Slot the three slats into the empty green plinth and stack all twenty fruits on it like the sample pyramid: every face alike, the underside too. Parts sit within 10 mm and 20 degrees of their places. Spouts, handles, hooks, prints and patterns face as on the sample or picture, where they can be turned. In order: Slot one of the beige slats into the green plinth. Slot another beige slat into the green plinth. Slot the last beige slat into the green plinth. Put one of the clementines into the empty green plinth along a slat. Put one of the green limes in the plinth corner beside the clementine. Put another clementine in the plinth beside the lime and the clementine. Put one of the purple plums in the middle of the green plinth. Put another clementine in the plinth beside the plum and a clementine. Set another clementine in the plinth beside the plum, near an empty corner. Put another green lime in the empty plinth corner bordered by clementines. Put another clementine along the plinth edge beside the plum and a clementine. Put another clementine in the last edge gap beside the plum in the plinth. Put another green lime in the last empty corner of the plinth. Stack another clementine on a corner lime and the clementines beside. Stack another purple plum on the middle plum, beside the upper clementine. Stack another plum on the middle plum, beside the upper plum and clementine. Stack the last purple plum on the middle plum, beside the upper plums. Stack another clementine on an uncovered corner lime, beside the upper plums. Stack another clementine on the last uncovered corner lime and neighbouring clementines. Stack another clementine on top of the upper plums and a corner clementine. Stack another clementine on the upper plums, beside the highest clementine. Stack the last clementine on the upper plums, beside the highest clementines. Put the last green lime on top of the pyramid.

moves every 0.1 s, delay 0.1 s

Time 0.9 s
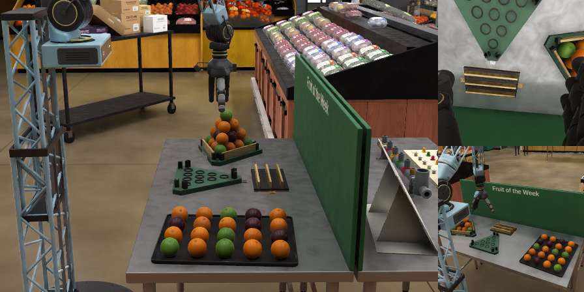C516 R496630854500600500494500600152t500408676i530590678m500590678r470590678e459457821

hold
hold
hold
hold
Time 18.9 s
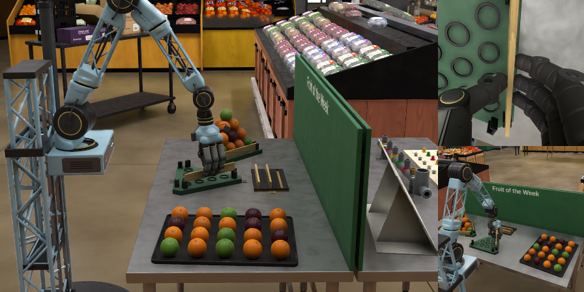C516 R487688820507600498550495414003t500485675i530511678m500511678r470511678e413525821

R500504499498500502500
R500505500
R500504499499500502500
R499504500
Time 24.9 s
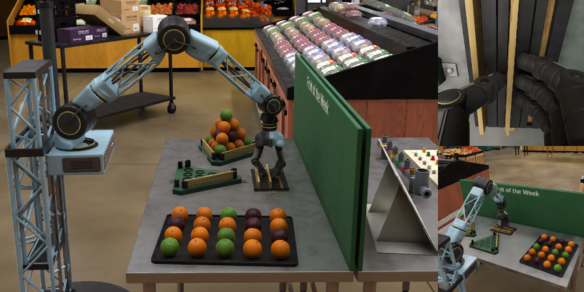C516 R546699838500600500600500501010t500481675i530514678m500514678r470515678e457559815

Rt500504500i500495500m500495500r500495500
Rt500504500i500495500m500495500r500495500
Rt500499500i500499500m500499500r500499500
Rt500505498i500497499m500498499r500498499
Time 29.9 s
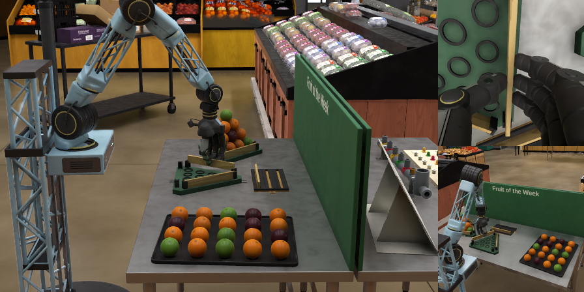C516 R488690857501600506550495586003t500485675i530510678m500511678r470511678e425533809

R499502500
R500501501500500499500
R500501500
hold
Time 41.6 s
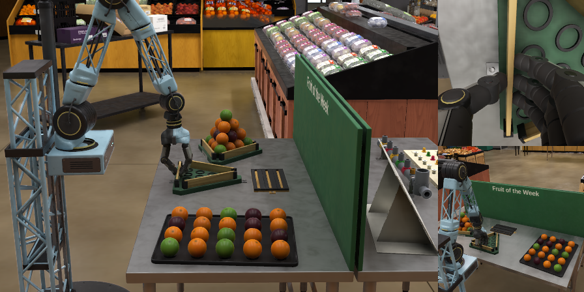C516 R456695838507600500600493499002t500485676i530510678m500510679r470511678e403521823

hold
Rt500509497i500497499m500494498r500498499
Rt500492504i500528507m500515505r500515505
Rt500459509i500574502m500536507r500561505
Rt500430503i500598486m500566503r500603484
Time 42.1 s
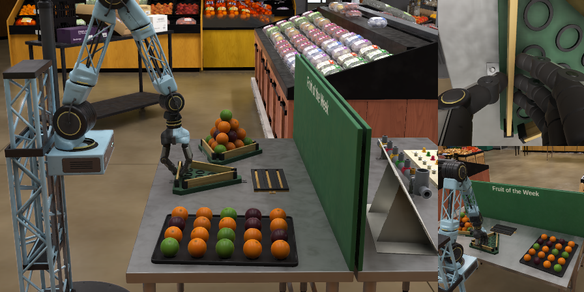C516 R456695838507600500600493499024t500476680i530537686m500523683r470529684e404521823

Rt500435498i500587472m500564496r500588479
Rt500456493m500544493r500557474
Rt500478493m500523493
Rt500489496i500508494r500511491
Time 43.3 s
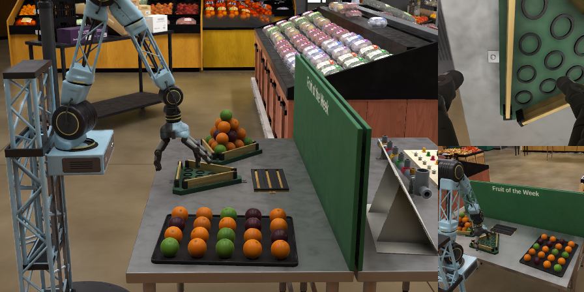C516 R456687832507600500600493500128t500423677i530625657m500574678r470624657e393518820

R504494460500493501500t500506499m500489500
R503496459500490501500t500506499m500489500
R504498459499488501500t500507499m500489500
R504499459499486501500t500508500m500489500e501502480
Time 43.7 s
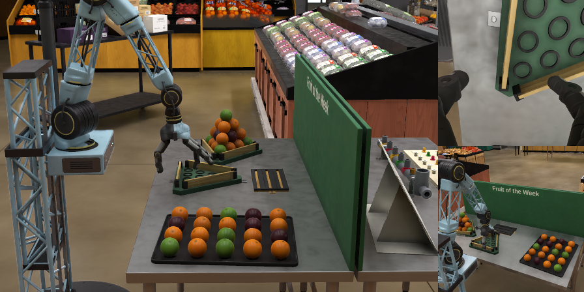C516 R457685816506600502599494513107t500430676i530625657m500560678r470624657e391518814

R504499460499486501500t500508500m500488500
R504499459499486501500t500509500m500488500
R503499459499486501500t500509500m500495500
R504499460499486501500t500509500m500495500
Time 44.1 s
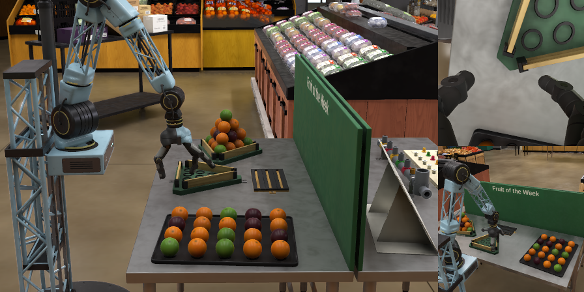C516 R459684800504600502594495532085t500439676i530625657m500548678r470624657e392519805

R504499460499487501500t500509500
R504499460499487501500t500509500
R504499460499486501500t500509500
R504499460499486501500t500501500i500499501m500495500r500500501
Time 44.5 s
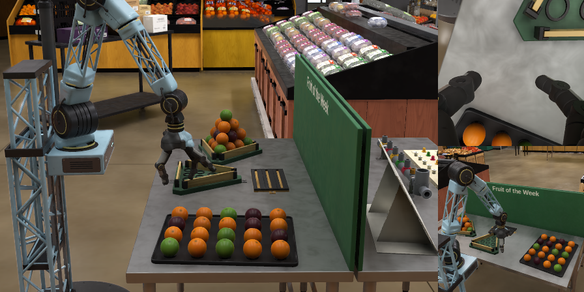C516 R460684783503600503586496550073t500449676i530625657m500545678r470624657e392521797

R504499460499487501500t500505499i500496503m500488498r500496503
R504499460498487501500t500502500i500500499m500500499r500500501
R504499460498486500500t500504500i500501499m500504500
R503499461499486500500t500502500
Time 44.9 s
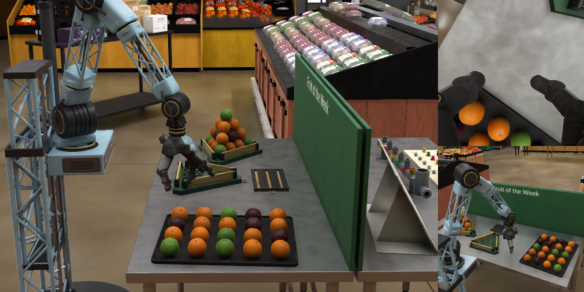C516 R461684769501600502577498564065t500452676i530622659m500540677r470623658e393523791

R503499460499487501500r500501499e500507476
R505499460498487501500e500508476
R504500460498487501500e500509477
R504500461499490500500e501509479
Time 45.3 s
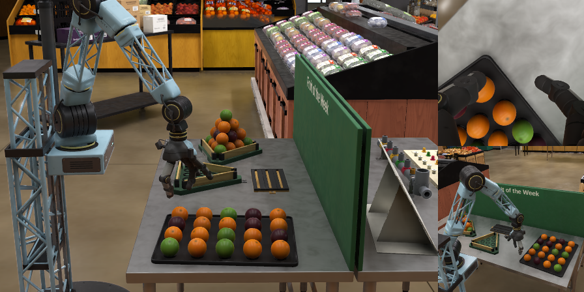C516 R463684751500600501561499579068t500453676i530625657m500544678r470625657e393526779

R503500462499493500500
R504501465499496500500
R503502471
R502504480
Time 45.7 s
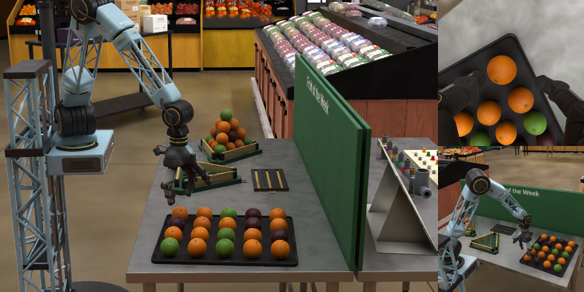C516 R464684738500600501556500583068t500453676i530625657m500545678r470625657e393529773

R501505490
R500505496
R500503500
hold
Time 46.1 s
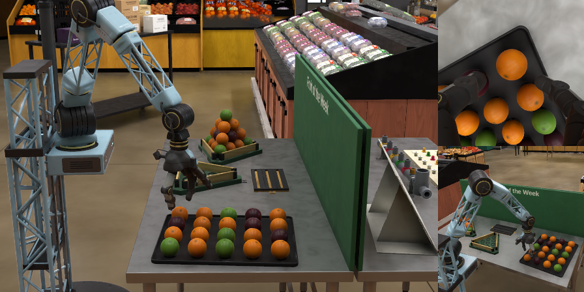C516 R464686734500600500556500583068t500453676i530625657m500545678r470625657e394531770

hold
hold
R498513501t500502500m500498500
R497525503t500505500m500495500
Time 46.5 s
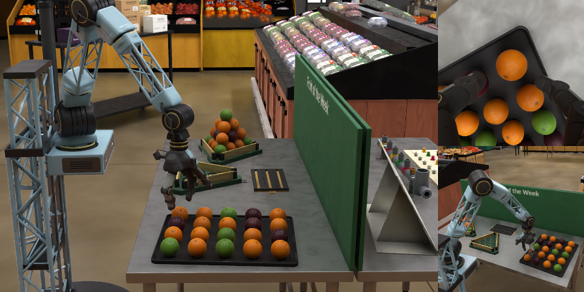C516 R464687734500600500556500583068t500453676i530625657m500544678r470625657e395532769

R498530502
R499524501t500505500m500495500
R499516500t500505500m500495500
R500509500t500505500m500495500
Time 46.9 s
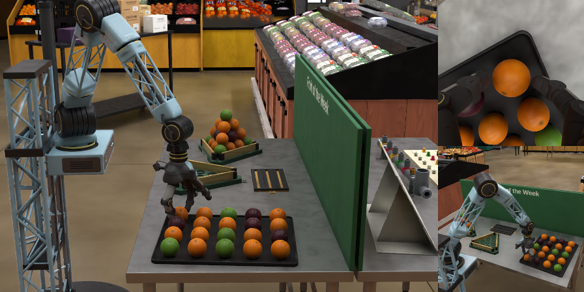C516 R463697735500600500556500583057t500458676i530625657m500539678r470625657e400536765

R500503500t500505500m500495500
Rt500505500m500501500
Rt500501500m500497500
Rt500504499i500496504m500492498r500495504
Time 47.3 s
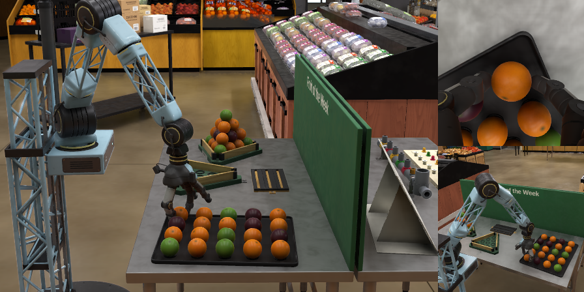C516 R463698735500600500556500583053t500462676i530625657m500538678r470625657e400536764

Rt500504499i500493506m500489498r500493506
R500499501t500505499i500493506r500493506
R500495500t500506499i500492506m500490498r500492506
R500490501i500492506r500492506
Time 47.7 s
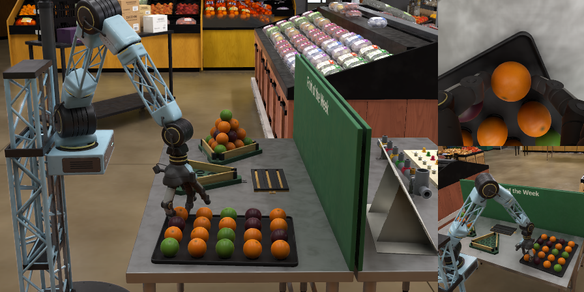C516 R463698735500600500556500583051t500462676i530617663m500536678r470617663e400536765

R501481505i500492506r500492506
R501474513500499500500i500492505r500492505
R503473529500497500500i500492505r500492505
R504478544501494500500i500493504r500492505
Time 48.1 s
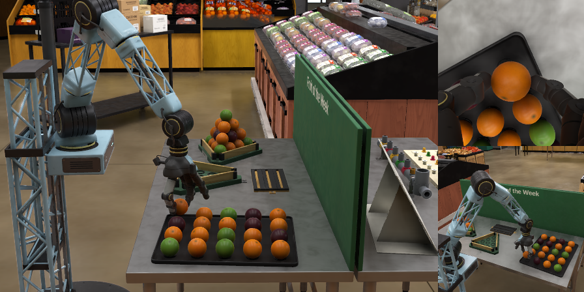C516 R463690738500600500555500583051t500462676i530608670m500536678r470608669e397533769

R506486553502489499500i500492504r500492505
R506492555503484499500r500492504
R505495554503481499500i500494503
R506496553503480499500i500494503
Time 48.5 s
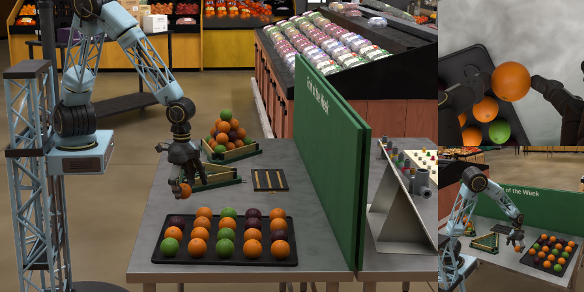C516 R466685762501600503537497593051t500462676i530599674m500536678r470598675e394526780

R506497553503480499500r500497501
R506497554504480500500e501499504
R506497553504480500500
R505497553504480500500
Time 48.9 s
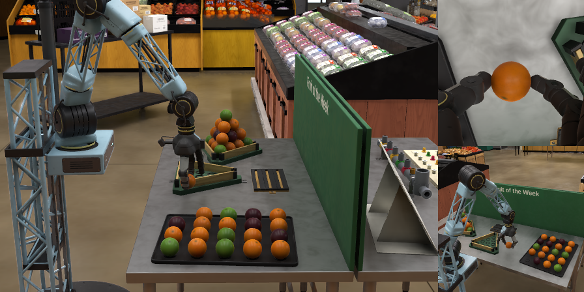C516 R469683783500600507510493599051t500462676i530595676m500536678r470595676e395525784

R505497553504480500500
R506497554504480500500
R506498553504480500500
R506497553503480500500
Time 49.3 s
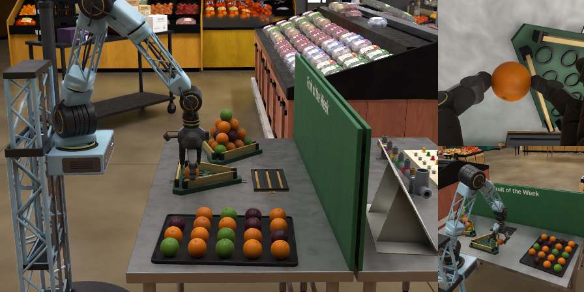C516 R471682802498599510485490598051t500462676i530595676m500536678r470595676e397525785

R506497554503480501500
R506497554503480501500
R506497554504480501500
R507497555504481501500
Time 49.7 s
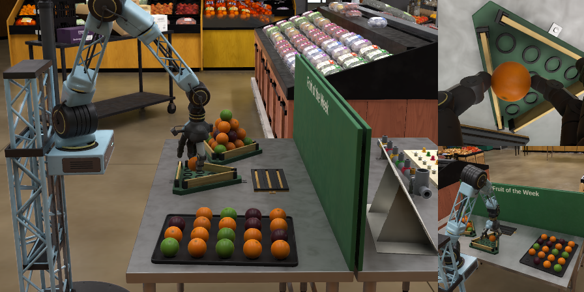C516 R474681826493599513455486588051t500462676i530595676m500536678r470595676e406528788

R506500556503485501500
R506505553502490501500
R504513545501495501500
R503519533
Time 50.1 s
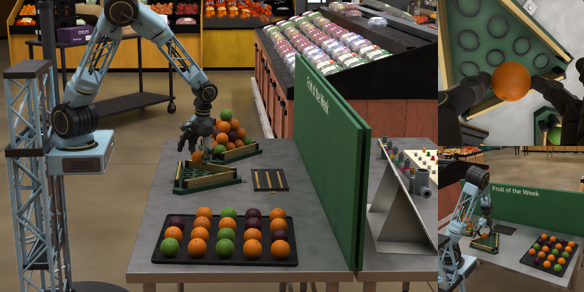C516 R477683847489598514442483580051t500462676i530595676m500536678r470595676e418532791

R502523518
R500522507
R500517500
R500511499
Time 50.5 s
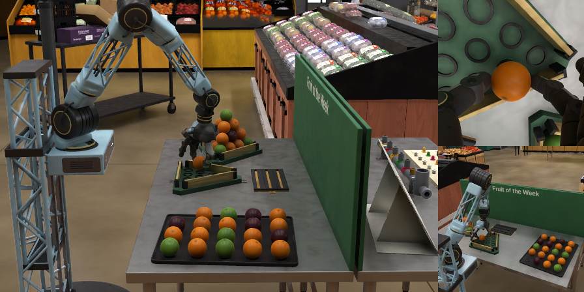C516 R477692852489598514442482580051t500462676i530595676m500536678r470595676e426537793

R500505499
R500501500
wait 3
Rt500505499m500493499
R500498500t500502500m500498500
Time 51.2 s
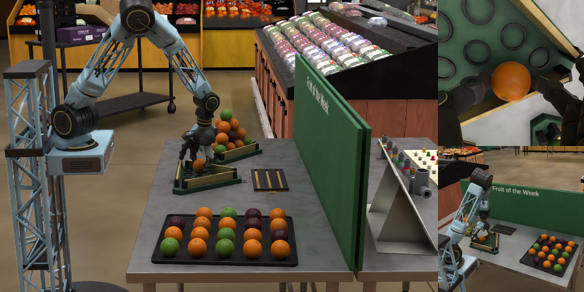C516 R477693852489598514442482580051t500462676i530595676m500536678r470595676e427538793

Rt500499500m500501500
R500498500
R500495500t500499500m500501500
R501490498t500499500
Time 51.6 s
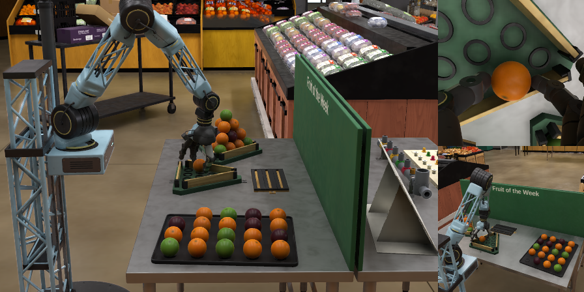C516 R477693852489598514442482580055t500460676i530595676m500538678r470595676e427537793

R502483492t500497500m500503500
R505479484t500493500i500510495m500506500r500510495
R508481470i500517491r500519489
R511486456499501500500i500517490m500504500r500520488
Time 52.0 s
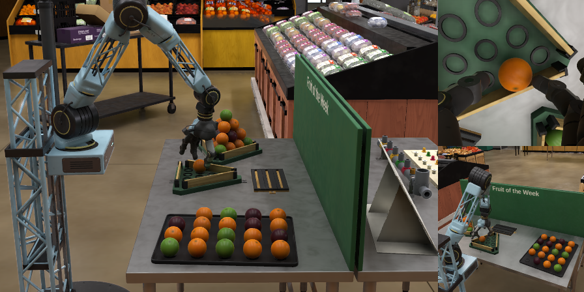C516 R479685846490598514442483579064t500456676i530603673m500542678r470603672e420534790

R513493446499502499500i500516489r500519488
R514496443498502499500i500512491r500513491
R514499442497503498500i500511491r500508494
R514500442497503498500i500507494r500504496
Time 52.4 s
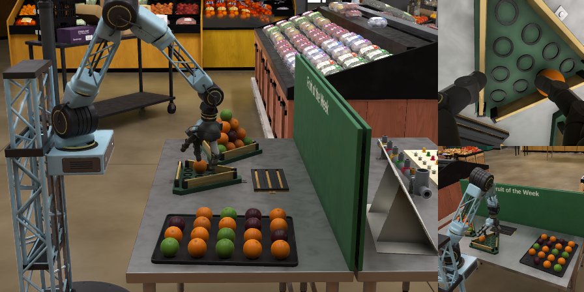C516 R484683824492599513444485581067t500454676i530620661m500544678r470623659e414534782

R513500442497503498500e491504480
R513500442497503498500i500502498
R514500442497503498500
R514499442496503498500
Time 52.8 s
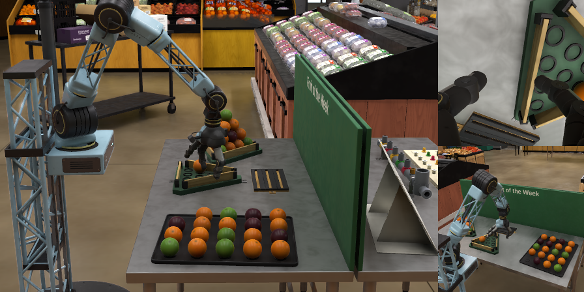C516 R490683800495599510447489584067t500454676i530624657m500544678r470624657e410536774

R514500442496503499500r500501500
R513500442497503499500
R514500442497504498500
R514500442496504498500
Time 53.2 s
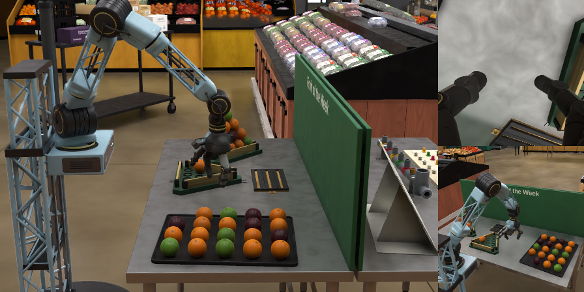C516 R495683776497600506451493587067t500454676i530624657m500544678r470625656e409539766

R514500443496503498500
R514500443497503498500
R513500444497503498500
R512500447497503499500
